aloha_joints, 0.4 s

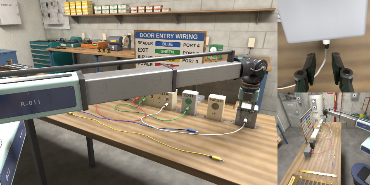R joints 0 91 265 265 0 -90 -35, 1041 -1 937, 0 0 -100, 57 -82 0, 26. Torso joints 665. Base. Camera 323 -562 1345, 34 88 -35, 93 -36 -1
[0.000, 1.581, 0.265, 0.265, -0.003, -1.579, -0.603, 0.28, 0.665, 0.000, 0.000, 0.000]

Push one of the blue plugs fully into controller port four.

[-0.004, 1.585, 0.240, 0.240, -0.003, -1.583, -0.265, 0.28, 0.665, 0.000, 0.000, 0.000]
